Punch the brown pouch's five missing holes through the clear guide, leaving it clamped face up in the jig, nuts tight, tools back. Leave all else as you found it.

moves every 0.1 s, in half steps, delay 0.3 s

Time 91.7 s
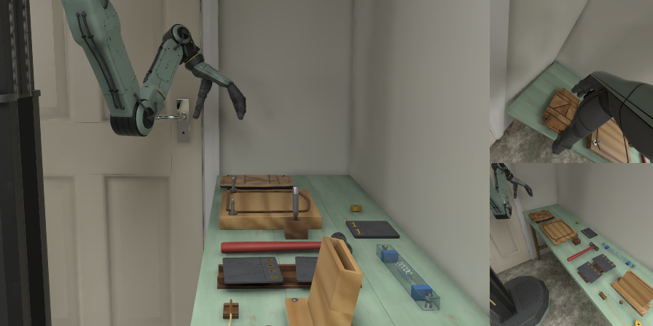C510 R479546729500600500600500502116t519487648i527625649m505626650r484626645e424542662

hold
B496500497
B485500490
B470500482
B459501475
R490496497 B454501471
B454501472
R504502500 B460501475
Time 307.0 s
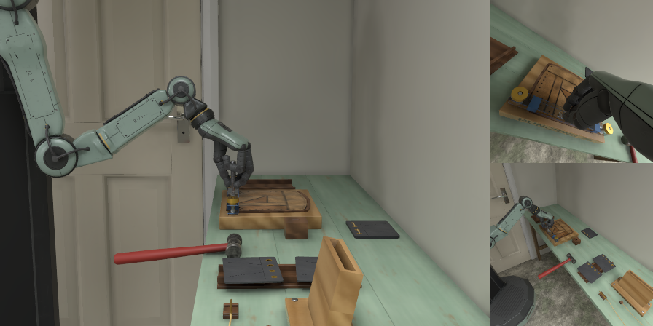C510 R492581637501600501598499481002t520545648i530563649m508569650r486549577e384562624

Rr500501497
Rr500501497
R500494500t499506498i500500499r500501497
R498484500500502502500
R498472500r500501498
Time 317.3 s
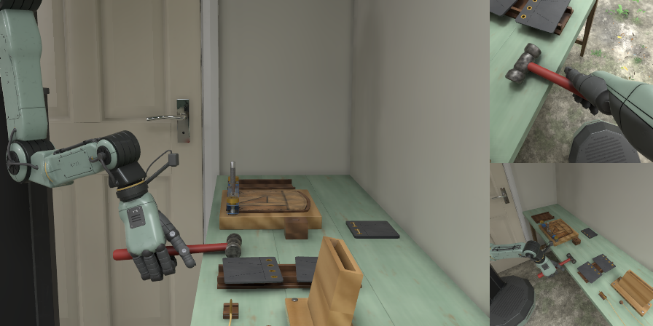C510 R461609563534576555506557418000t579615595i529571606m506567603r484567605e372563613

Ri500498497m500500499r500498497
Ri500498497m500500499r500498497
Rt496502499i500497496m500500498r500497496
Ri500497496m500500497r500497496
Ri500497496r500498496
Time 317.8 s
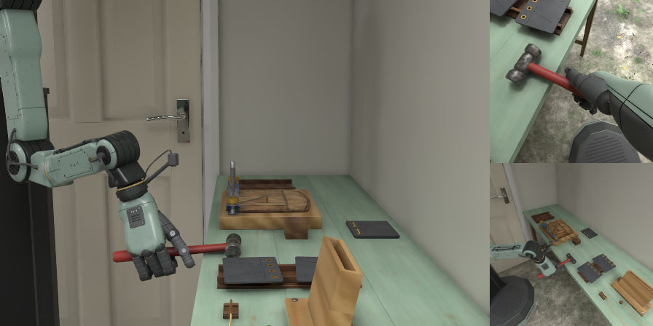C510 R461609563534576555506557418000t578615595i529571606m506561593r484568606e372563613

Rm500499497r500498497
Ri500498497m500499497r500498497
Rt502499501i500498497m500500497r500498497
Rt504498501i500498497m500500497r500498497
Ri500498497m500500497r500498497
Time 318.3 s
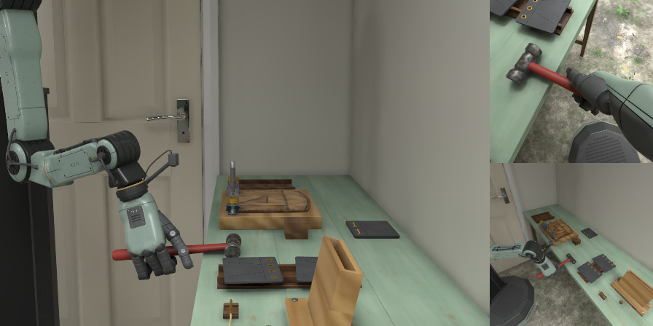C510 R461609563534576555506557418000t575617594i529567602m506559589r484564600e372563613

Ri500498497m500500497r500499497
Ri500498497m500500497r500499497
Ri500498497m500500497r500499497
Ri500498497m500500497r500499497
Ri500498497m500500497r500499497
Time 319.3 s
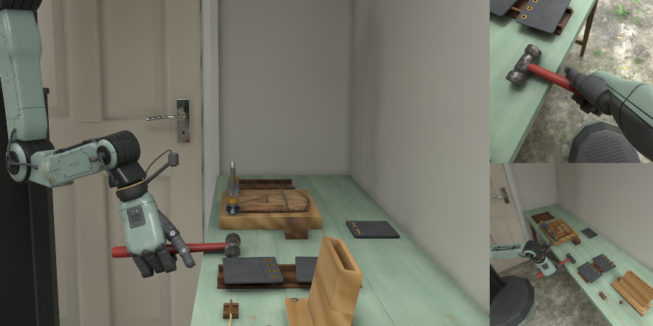C510 R461609563534576555506557418000t579615595i529561598m506556584r484560591e372563613

R500458494484502501500i500499497r500499497
R500444494478504503500t495502500i500499497m500500497r500499497
R500444496472504504500i500499496r500499497
R500454500469502508500t494503499m500501496
R497476510471504516500t495502499i500499496m500501496r500500497
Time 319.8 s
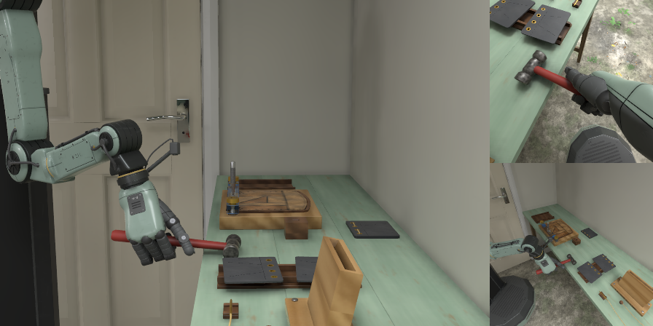C510 R461602561533582547504549413000t579615595i529559596m507554582r484559586e372563614

R499498518471504520500t495502499r500500497
R499510520468504522500i500499496m500501497
R497508522469504520500t497501499m500501497r500500497
R498498524467504518500i500499496m500501497r500500497
R498492524465502516500m500501497
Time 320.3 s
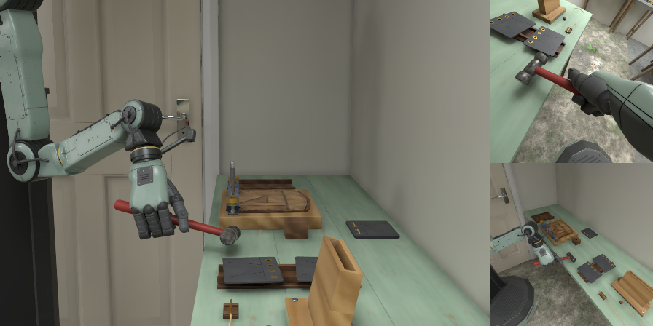C510 R461596562521596521495522403000t570619594i529557593m507553580r484557583e373563616

R500484524461500511500t499500500i500499496m500501497r500500497
R504476526459500507500m500501497r500500497
R506466530460500503500i500499496m500501496r500500497
R508460535458500499500r500500497
R509452539456498497500i500499496m499501496r500500497
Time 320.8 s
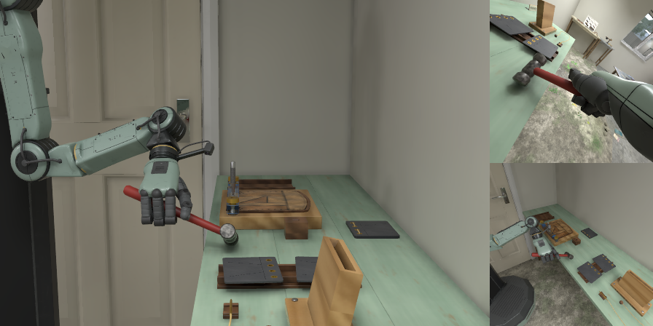C510 R460595567504599487491487401000t567619593i529555592m507552578r484556582e373563618

R509446545456496493500r500500497
R511440551457494489500i500499496m500501496
R508438557455492487500r500500497
R508434563457492483500i500499496
R506434567461490481500m500501496r500500497
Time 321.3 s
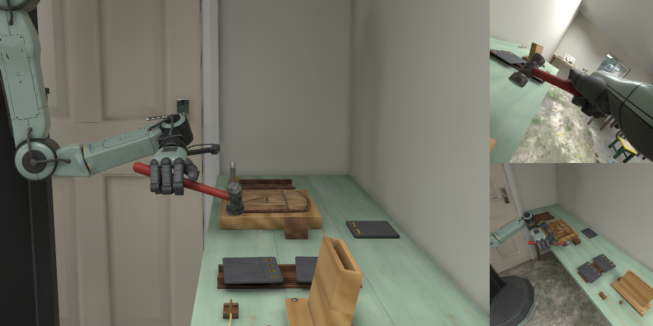C510 R462582577505585448493449415000t567619593i529553589m507550576r484555580e373563621

R504436568463490480500i500500496
R500440568465490478500i500500496r500500497
R495442570468488476500i500500496m500501496
R491446570470488476500i500500496r500500497
R490452563475488476500i501500496
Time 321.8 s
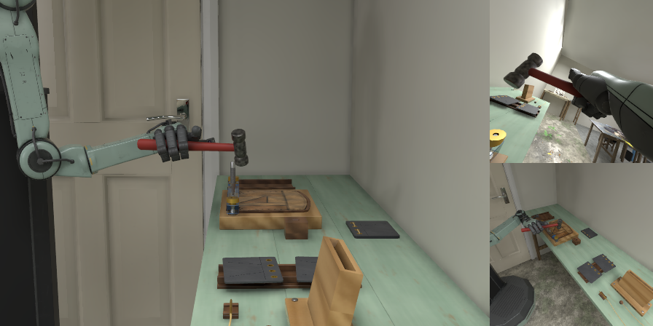C510 R464565592520560423490423437000t567619593i528550587m507549574r484553579e372563623

R490458553481490481500i501500496m500502496r500500497
R492472536487492485500i500500496
R495484520493496489500i500500496m500502496r500500497
R497490512496498494500i500500496
R497492510498498494500m500501497r500500497
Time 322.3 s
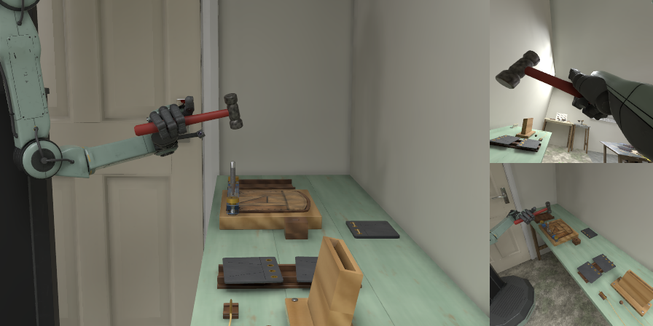C510 R463549612539531414480411459000t567619593i529547582m507548570r484552577e371563625

Ri500500496m500501497
Rm500502497
Ri500500496r500500497
Rt502500500
R498496500500502496500t505498501i500501497
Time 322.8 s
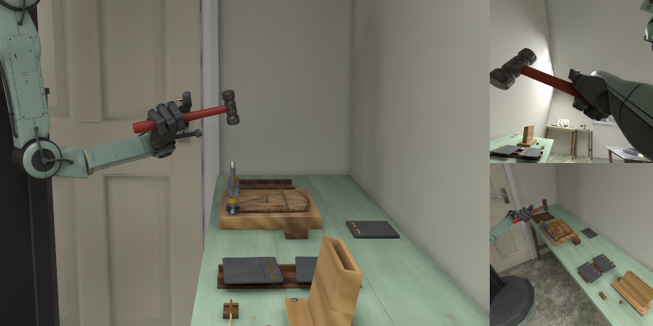C510 R462547615543526413478410462000t567619593i529544577m506546567r484551576e371564625

R498494498486504493500t508497502r500500497
R496496496474506492500t509496502
R494496496468508492500t507497501
R498520496470504500500
R517608483482486535500r500501497
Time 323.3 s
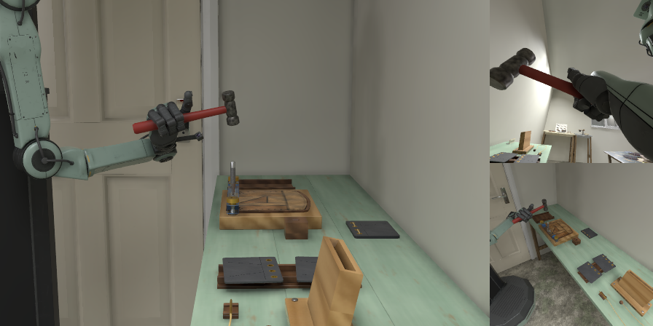C510 R462546614541518411475408470000t574617595i529543575m506546566r484550574e371563625

R536690474492474568500
R513588487500488530500i500501498
R479410509506514468500i500500495r500504495
R477340517503526448500
R487396513504516466500t499500501m500503500
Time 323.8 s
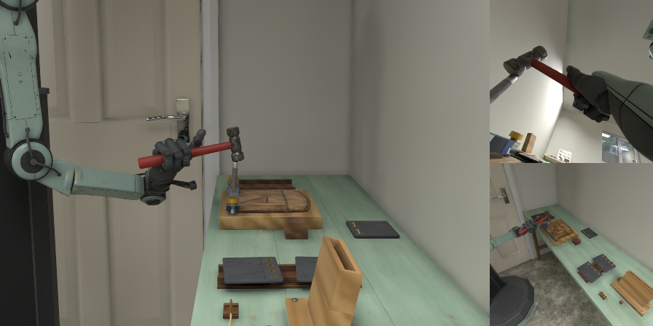C510 R466568611548510413499401488000t575619590i529546578m508543566r484545576e367564622

R496502498500502502500t501499501
R513622483495486544500
R534686476496476566500
R511554491501492518500
R479382511505518460500r499505495
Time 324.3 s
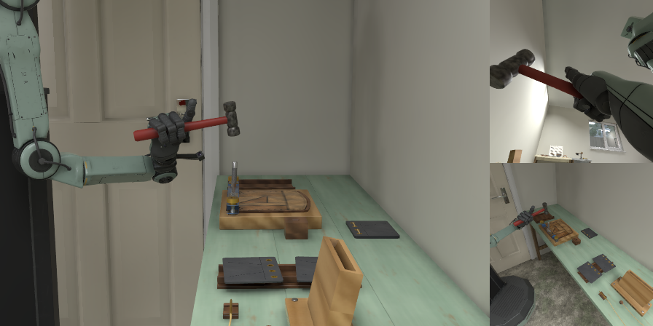C510 R463552613541504409481403487000t579615595i528543574m506546565r484549572e371564624

R479344519501526450500i500500495r499503496
R485412513502516472500
R498526494499498512500
R521642479495480552500
R532672478496478560500r500501497
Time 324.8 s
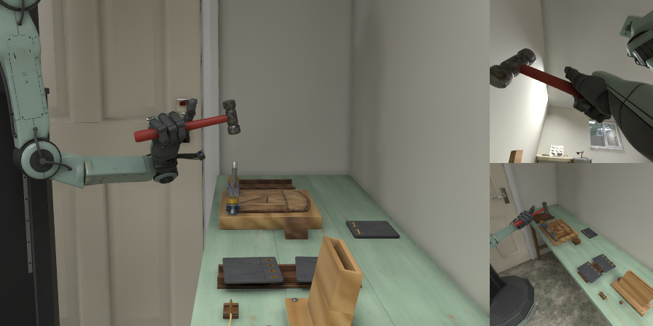C510 R462546614539502408472405486000t579614595i528543574m506546565r484548571e371564624

R502514496502498504500
R477362515503522454500r499505494
R481354517501524452500r500503496
R489432507
R503552492497496520500
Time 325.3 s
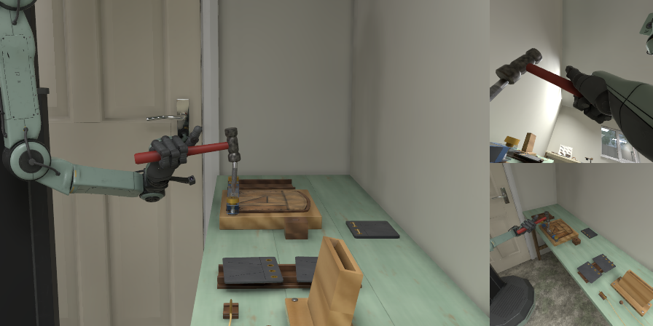C510 R464564611547509412493401486000t578617593i529545575m507545565r484545571e367564621

R525662480494480560500
R527650480496480554500
R494474502503504492500r500502496
R475352516503526452500
R483366517501522456500
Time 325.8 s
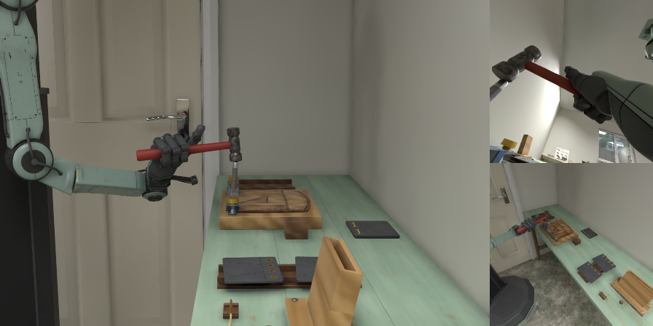C510 R465566611546509412496401488000t576619591i529546575m507544566r485543571e367564622

R490444505501510480500
Rr500502497
hold
hold
hold
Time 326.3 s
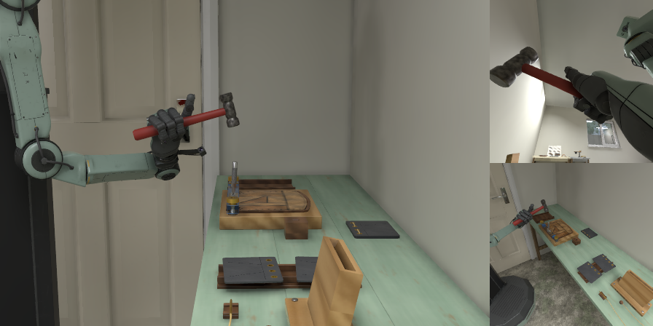C510 R461545614538501408471405487000t579615595i529544574m506545565r484546568e372564624

R500496502
R500496502
R500496500
hold
hold
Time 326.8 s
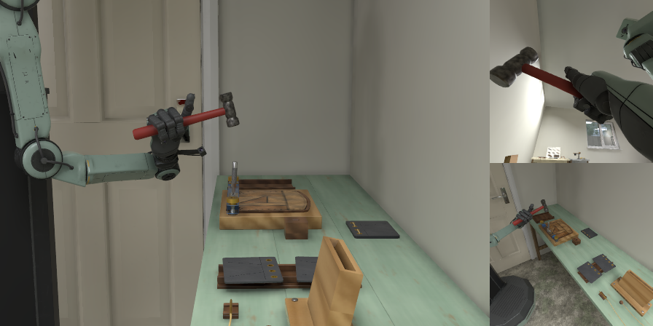C510 R462545614538500407472405488000t579615595i529544574m506545565r484546568e372563625

hold
R498496498504498500500
R500508496503496510500
R517594487499486540500
R537688478497474570500
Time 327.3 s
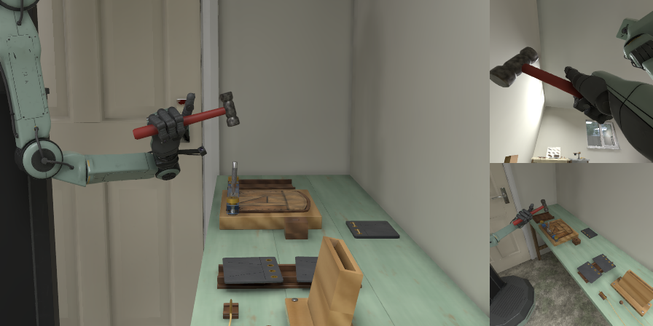C510 R462545614538501407472405488000t579615595i529544574m506545565r484546568e372563625

R517608487500486536500
R482424505506510474500r499504495
R475340516501526448500
R485386515500518462500
R496492500498502498500
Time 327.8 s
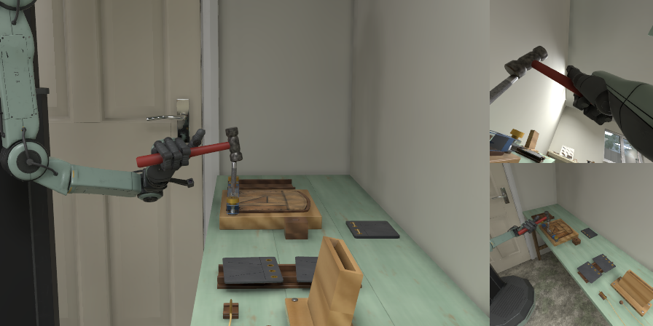C510 R465564611546511412497401485000t578617593i529546575m507545565r485544568e365564621

R513612485495486542500r500502497
R536690476495476570500
R515572489498490524500
R479396511504516464500r499505495
R477340519501526450500
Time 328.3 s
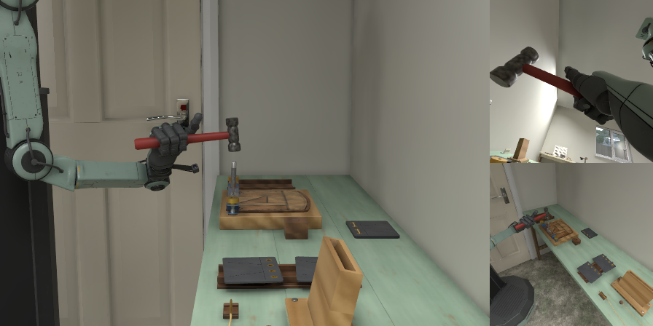C510 R465562611544510411497401487000t579615595i529544574m506545565r484545566e367564622

R485400513500516468500
R496514496498500506500r500502497
R521634481495482550500
R535684478496476564500
R504534496499496510500
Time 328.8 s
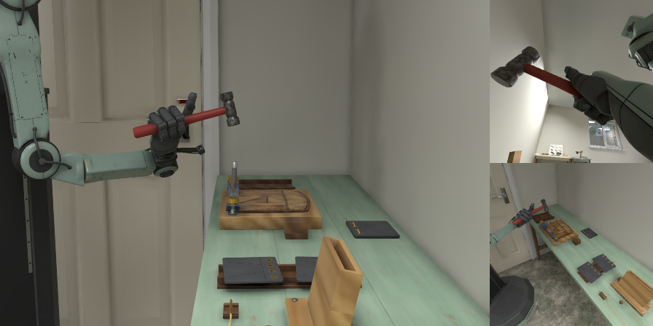C510 R462546613540504408476404486000t579615595i529544574m506545565r484545564e370564624

R477368515503520456500r499506495
R481344517501524452500
R487422509502514474500
R500540494497498516500
R525654480494480558500
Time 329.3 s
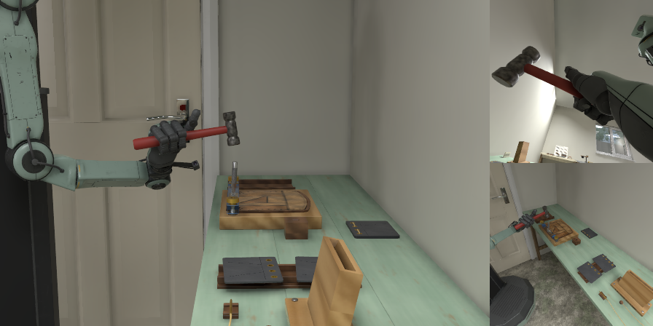C510 R463549613542505409480403485000t579615595i529544574m506545565r484544563e367564622

R531662480496478558500
R498494500502500496500
R475354516503522450500r499506495
R483356519501522454500
R489442507
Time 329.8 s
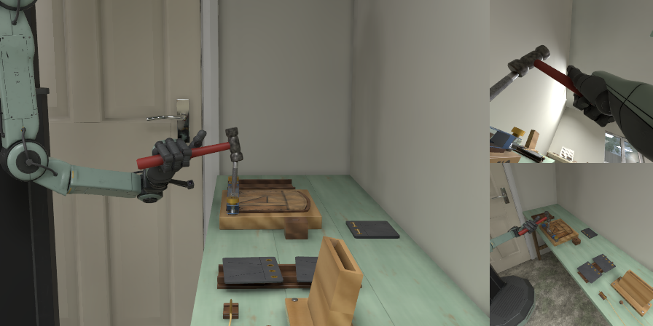C510 R466566611548513413500401486000t577618592i529547576m507544566r486540563e365564621

R503566490496494524500
R530674478494478564500
R527636482495482550500
R490452505503506484500r499503497
R475344516503524448500i500500495r498505496
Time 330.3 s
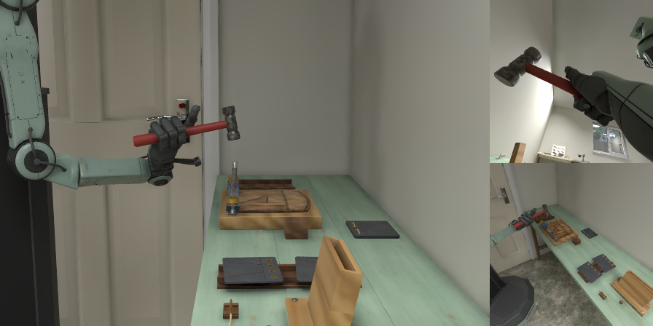C510 R463552613541506409484402486000t579615595i529544574m506545565r485544561e368564623

R483370517501520456500
R492464503499506490500
R511588487496488534500
R536688476494476568500
R519606487498488538500
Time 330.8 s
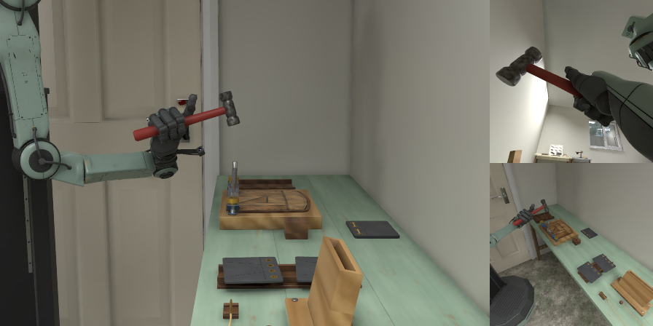C510 R463546613540504408476404486000t579615595i529544574m506544565r484543559e370564624

R483420511504512472500r500504497
R475336518502524446500
R483382513503516460500
R494490500500504498500
R515612485495486542500
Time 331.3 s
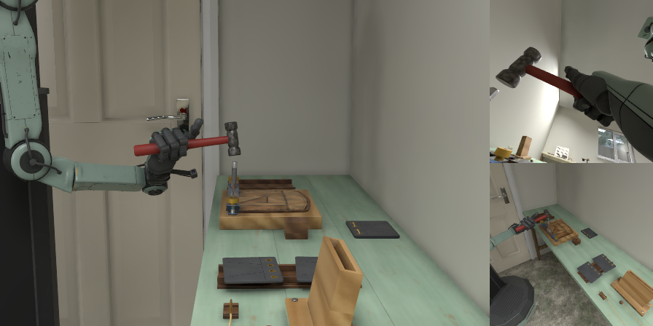C510 R464554612543506410486402487000t579615595i529544574m506544564r484544558e367564621

R537690478494476568500
R512568493498492524500
R479390511504514462500
R477340519502524446500
R485400513502516466500
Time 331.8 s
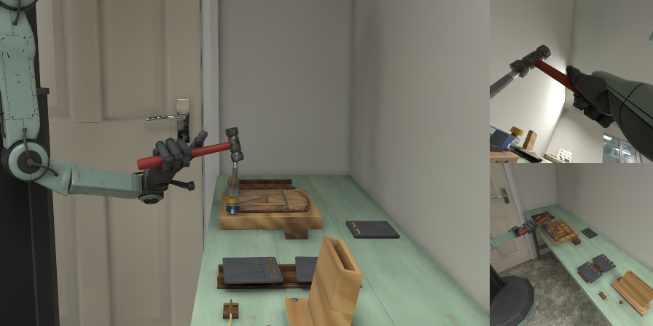C510 R466566611546511412502401489000t577618592i529547576m507544565r485540558e365564621

R490468503
hold
hold
R507504490504502500500
R510508477508504505500
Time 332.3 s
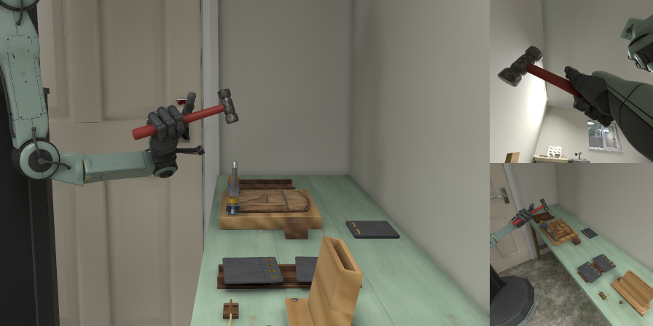C510 R461544613539502408475404487000t579615595i529544574m506544564r485543557e370564624

R511516459513506509500
R512528443521508513500
R513540429527510516500
R513550419531510518500
R509554416533510520500
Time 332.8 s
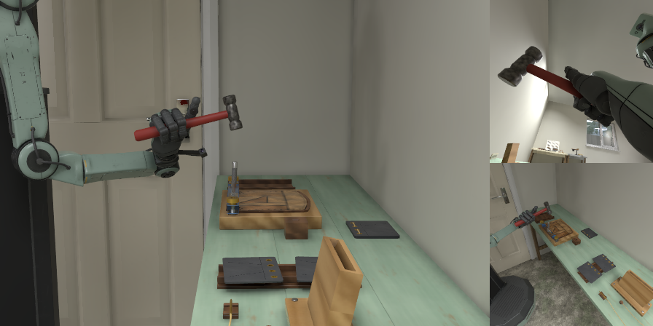C510 R464548606534511407482403482000t579615595i529544574m506544564r485543557e370564623

R503556418535510518500
R499560420539508517500
R497562422541506515500
R495564424543504513500
R493566427546502509500
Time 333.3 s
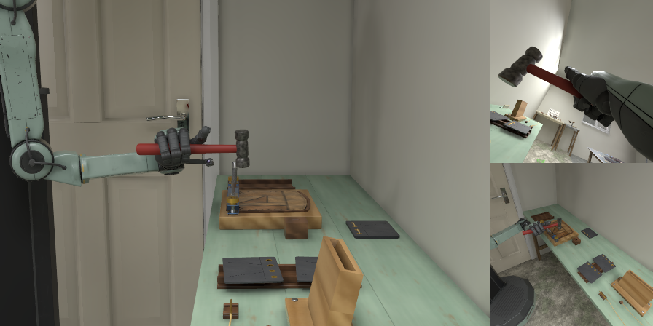C510 R466565584519543412498410456000t579615595i529544574m506544564r485543557e369564622

R490564439546502505500r499502499
R490560445546500501500
R491552453544498497500
R491544461543498493500
R494538466541496487500
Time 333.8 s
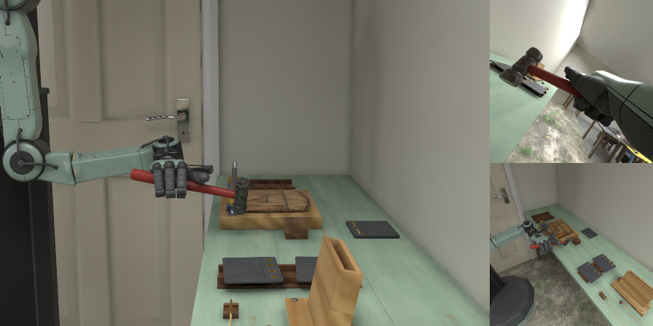C510 R464583566509574433506432427000t579615595i529544574m506544564r485543557e367564620

R496528468537494482500
R498516472535494478500
R499508478534496476500
R501500482532496474500
R503498486532496474500
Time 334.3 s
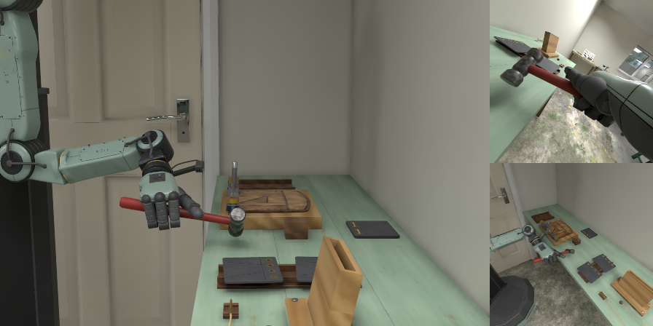C510 R462598555516594470506469405000t579615595i529545575m506545564r484543557e364564620

R504508494534498476500
R502520500535498482500
R502534506537498488500
R501546516541500493500
R499544518534500496500
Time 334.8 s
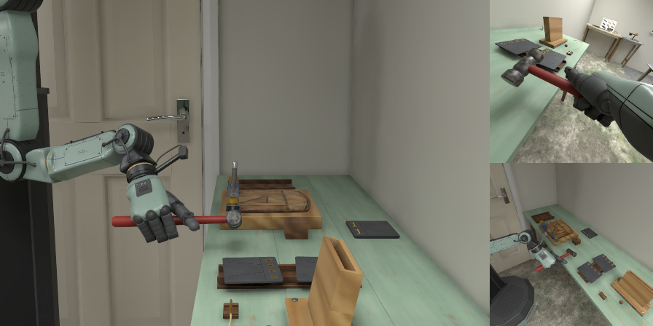C510 R464601553534594502506500400000t579615595i529545575m507545564r484543557e363564621

R499534514524500498500
R499522508514500497500
R500516502
R500512500
R498514502500500500500i500500494m500502497r500501498
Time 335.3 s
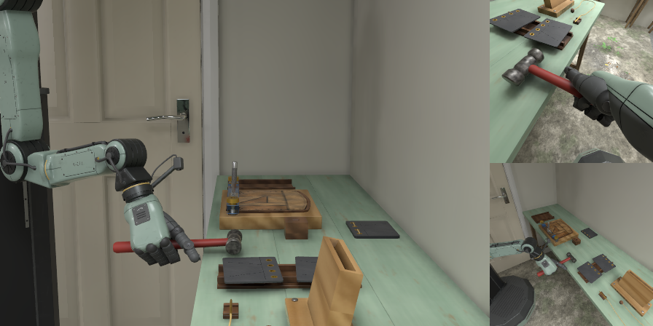C510 R464612558537588531506530405000t579615595i529545575m507545565r484543557e366564618

R498510502500500500500i500503510m500501515r500499515
Ri500520537m500514545r500509543
Ri501549549m500548565r499539563
Ri502547534m500552550r498548550
Ri501532512m500538522r498542524
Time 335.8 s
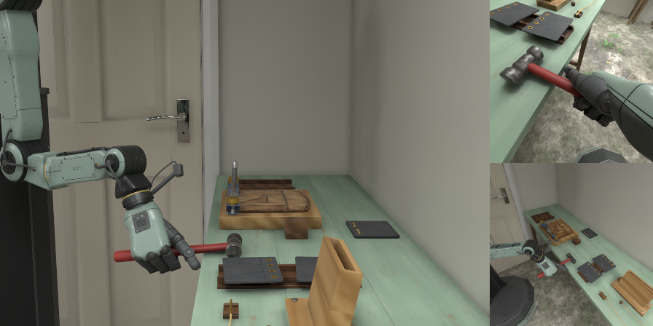C510 R464615558537587532507531405000t580615595i529545580m507543572r485542566e367564618

Ri500513503m500515505r499520506
Ri500505503m500508501r500508502
Ri500502502r500503501
Rt499500500m500504500
hold
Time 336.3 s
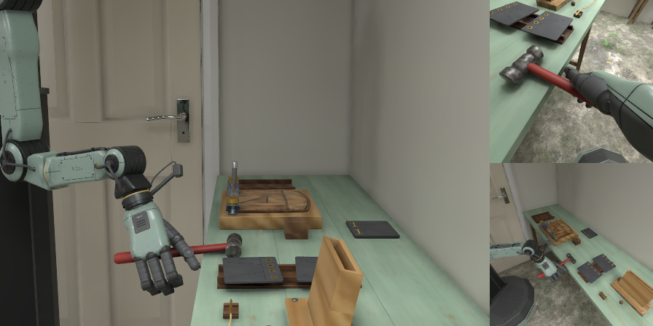C510 R464615558537587531507531405000t579614595i530596625m507596633r483593626e366564618

hold
hold
Rt501499501
R498502500
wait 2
R500500500
hold
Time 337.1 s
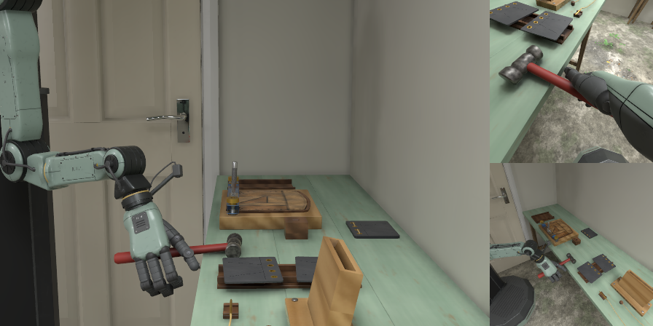C510 R464615558537587532507531405000t579614595i530597626m507601633r483595627e366564618

R500498500
R494488496
R489476489
R483458483t500501500
R477444476
R474440474
R474440474
R479452479
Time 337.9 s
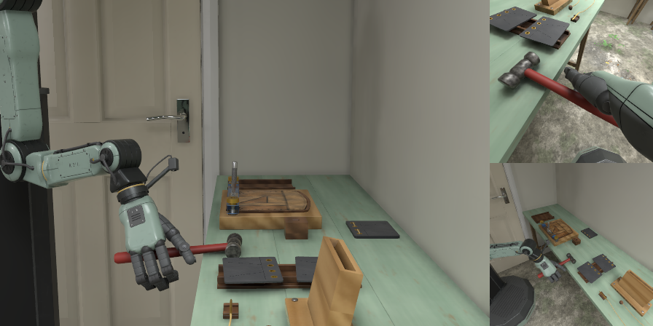C510 R462610556537587531507531405000t580614596i530597626m507601633r483595627e366564618

R487466485
R493478491
R494486494
hold
hold
